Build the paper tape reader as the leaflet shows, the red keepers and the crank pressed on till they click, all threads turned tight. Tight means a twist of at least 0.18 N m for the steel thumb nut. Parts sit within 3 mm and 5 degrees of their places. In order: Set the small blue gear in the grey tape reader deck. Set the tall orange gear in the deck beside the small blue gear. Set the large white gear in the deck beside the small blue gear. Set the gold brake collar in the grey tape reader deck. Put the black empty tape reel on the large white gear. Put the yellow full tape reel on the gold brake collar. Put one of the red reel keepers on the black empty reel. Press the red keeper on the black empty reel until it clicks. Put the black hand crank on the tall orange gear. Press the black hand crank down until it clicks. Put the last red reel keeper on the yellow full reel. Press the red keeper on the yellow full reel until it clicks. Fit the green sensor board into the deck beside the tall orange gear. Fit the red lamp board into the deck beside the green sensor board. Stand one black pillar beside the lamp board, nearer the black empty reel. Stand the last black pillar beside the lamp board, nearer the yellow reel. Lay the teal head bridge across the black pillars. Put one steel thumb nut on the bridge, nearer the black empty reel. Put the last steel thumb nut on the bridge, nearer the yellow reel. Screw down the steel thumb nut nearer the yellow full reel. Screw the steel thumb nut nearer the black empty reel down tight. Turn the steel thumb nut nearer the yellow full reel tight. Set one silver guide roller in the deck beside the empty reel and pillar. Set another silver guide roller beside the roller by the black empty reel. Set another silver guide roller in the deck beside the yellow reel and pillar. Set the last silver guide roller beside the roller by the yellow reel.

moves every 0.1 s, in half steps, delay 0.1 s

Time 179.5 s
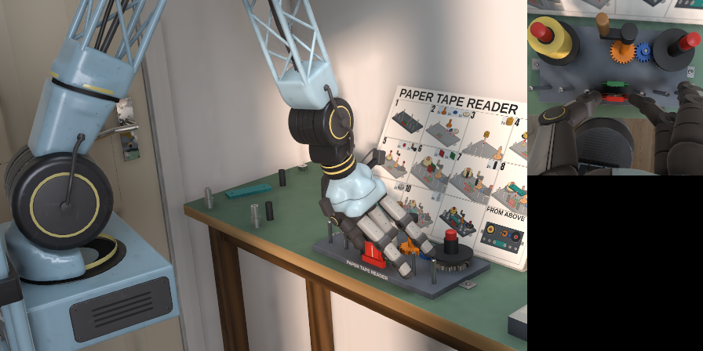C518 R539640558529593520560499420046t500464676i530609669m500533678r470608669e477470518

R498500500t500496500m500502500
R498500499
Rt500496500
hold
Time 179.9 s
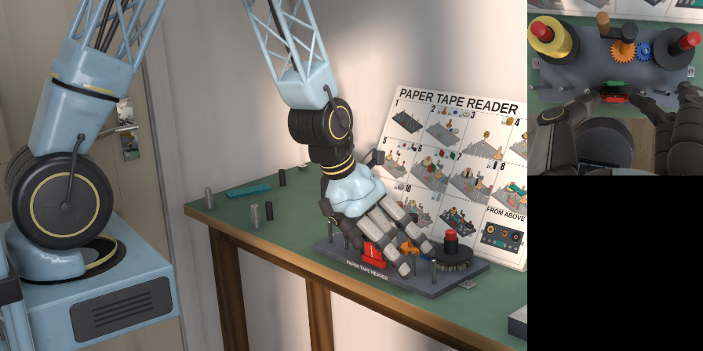C518 R538640558529593520560499420049t500462676i530609669m500535678r470608669e477470518

hold
hold
R487472499
R475448500t500500501i500516488m500497499r500517488
R460444514499504502500t500505500m500494499
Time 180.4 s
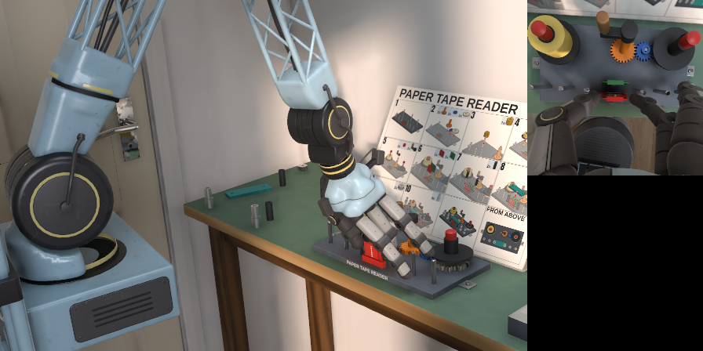C518 R538639558529594520560499420052t500460676i530609669m500535678r470608669e476469517

R455462534497510505500t500509500m500491500
R455474549496512507500t500512500m500490500
R457480552496514507500t500511500m500496500r500501499e457492534
R466488552496516509500t500505500m500496500e472498536
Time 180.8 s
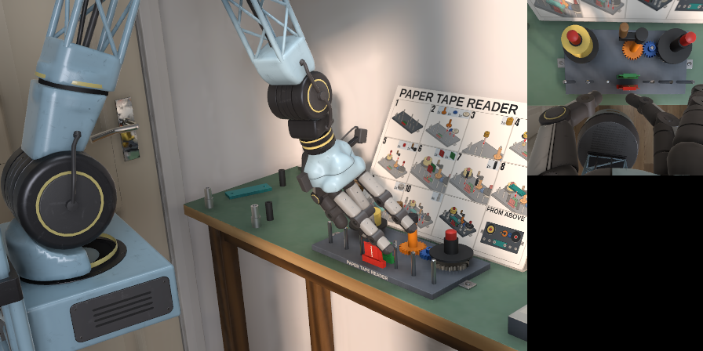C518 R529630563528594517555499417037t500467676i530624658m500527678r470625657e462463518

R472494554494516510500t500501500m500499500e479504540
R470498561494518510500t500502499i500498501m500494499r500498501e484506543
R466502577495522512500t500502500i500500499m500499500r500500499e491514554
R460508595496528516500t500503499i500499500m500497499r500499501
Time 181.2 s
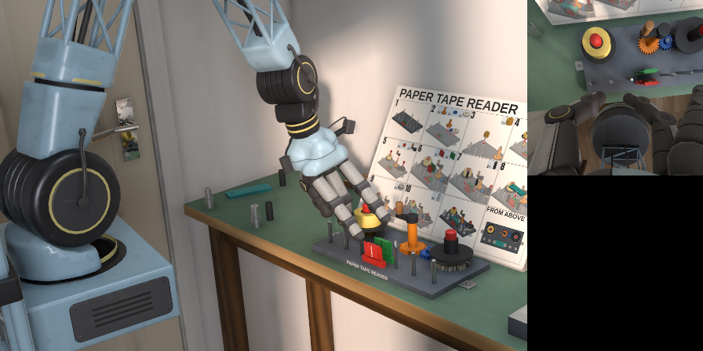C518 R522628574524597511545499411028t500472676i530624658m500524678r470624658e457464526

R457512606494530518500t500503499i500496504m500496499r500496504
R457514606494532518500t500500501i500501499m500501500r500501500
R457514606497532519500t500500501i500502499
R454514604499532519500m500503501
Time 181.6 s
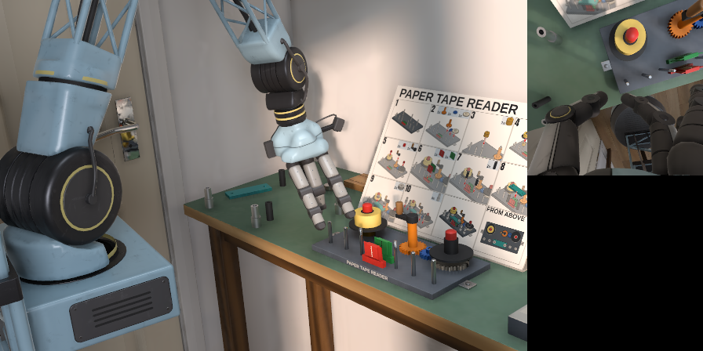C518 R513630595514599503525499403022t500475675i530622660m500520677r470622660e457469541

R452512603501530518500
R447510600500526516500e511532551
R444508599501516510500
R444508590
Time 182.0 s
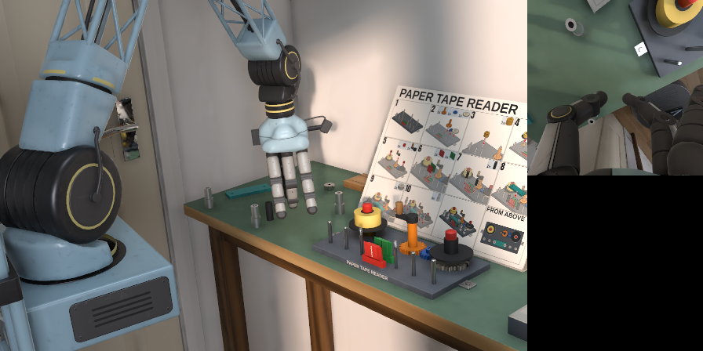C518 R503632616502600500503500400025t500474676i530625657m500523678r470624657e458476553

R451510574502500501500
R466514552
R486508524
R496502507
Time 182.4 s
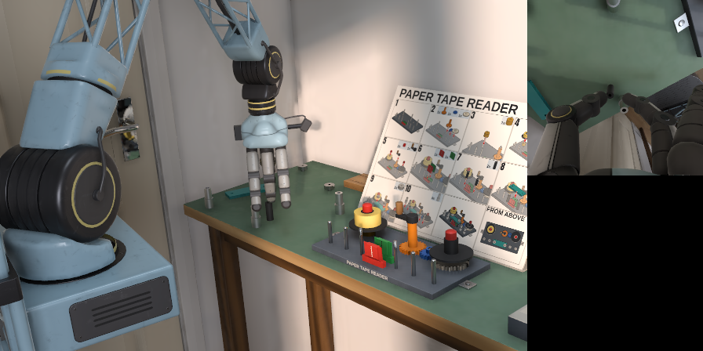C518 R493635631500600500501500400025t500475676i530625657m500523678r470624657e455480562

hold
hold
R496518501
R494534501
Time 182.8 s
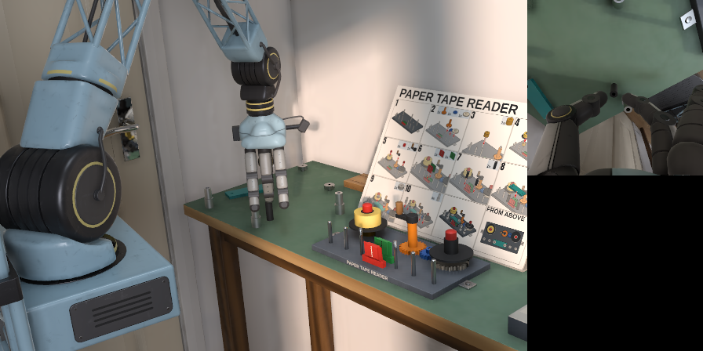C518 R492635632500600500501500400025t500475676i530625657m500523678r470624657e455481563

R496542501
R498532500
R500518498
R500506500
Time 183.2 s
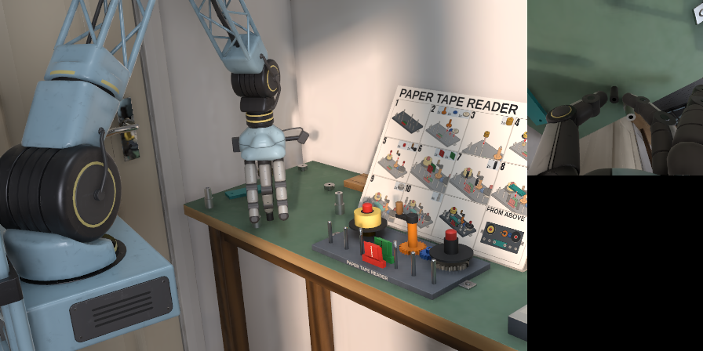C518 R491642633499600500501500400025t500475676i530625657m500523678r470624657e456484567

hold
Rt500502500m500499500
Rt500506500m500495500
hold
Rt500506500m500495500
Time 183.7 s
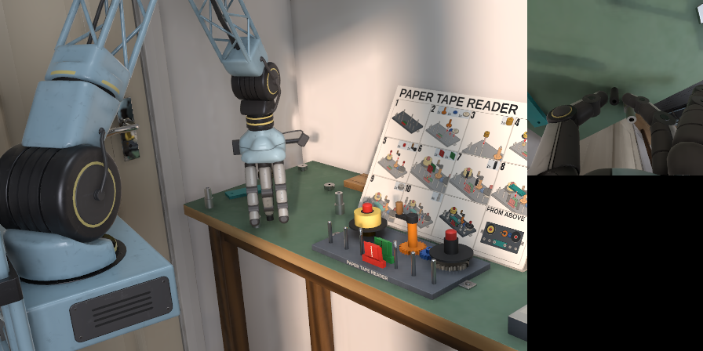C518 R491643633500600500501500400023t500476676i530625657m500522678r470624657e456484567

Rt500505500m500495500
Rt500502499m500497499
Rt500505498i500497502m500492497r500498502
Rt500508496i500493506m500487494r500494505
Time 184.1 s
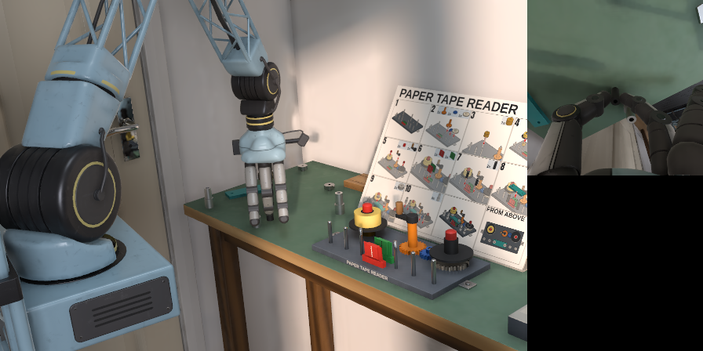C518 R491643633500600500501500400013t500481676i530625657m500517678r470624657e456484567

Rt500509496i500492506m500486494r500492507
Rt500509497i500492506m500487495r500492507
Ri500492506r500492506
Ri500492505r500492506
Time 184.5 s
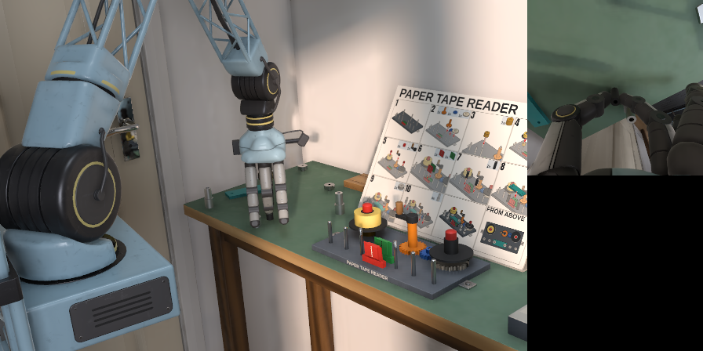C518 R491643633500600500501500400010t500483675i530616664m500516677r470617663e456484567

Ri500492505r500493505
R501496498i500492505r500493504
R510484489500504500500i500492505r500497502
R520468474500510500500i500492505r500497502
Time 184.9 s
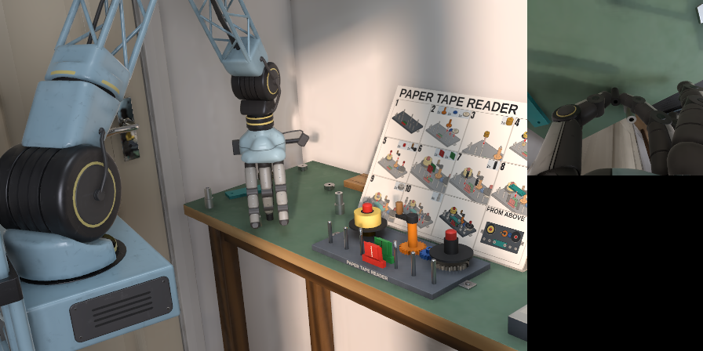C518 R492643633500600500501500400010t500483675i530607670m500516677r470608670e456484567

R539458451500518500500i500492504r500495503e506470457
R557458430500526500500i500494503r500497502e510468450
R568462419498532500500e512470448
R567466413498534500500i500497501r500499500e508474451
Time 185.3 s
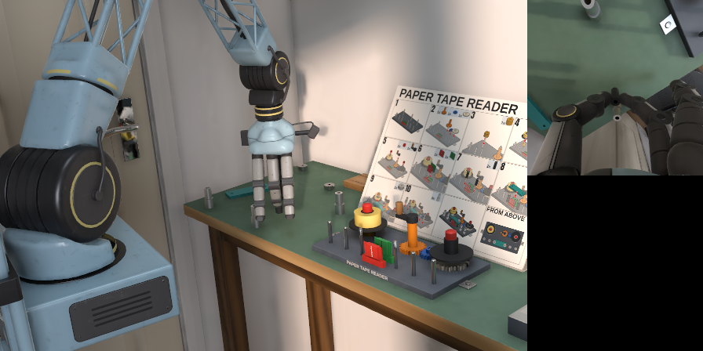C518 R499635624500600500489500401010t500483675i530598675m500516677r470604673e457479559

R565468414498534500500r500500499e509476452
R566470409498532500500e510478456
R566474409496532501500r500497501e511482460
R566478409496532499500r500494503e509486463
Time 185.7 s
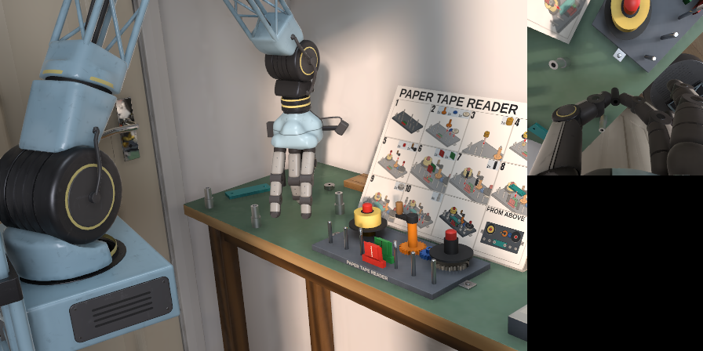C518 R512629606499600500466500406010t500483675i530595676m500516677r470603672e459474549

R563480408498534500500
R563482408498534500500r500494503
R565484405498532500500
R563488408498532500500
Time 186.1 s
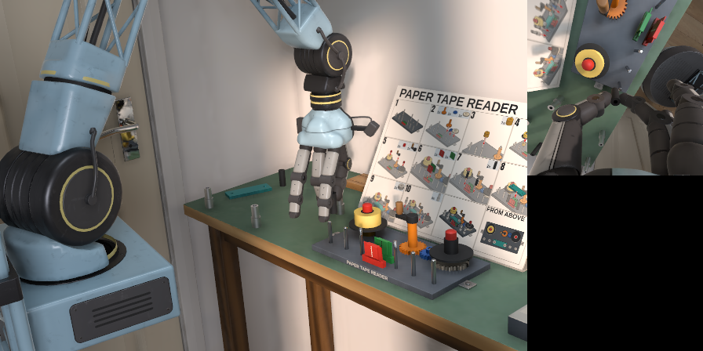C518 R526624587499600499445498417010t500483675i530595676m500516677r470598675e462471541

R563490406498532500500
R562492404498530500500
R559496407498522500500
R556500410498512499500
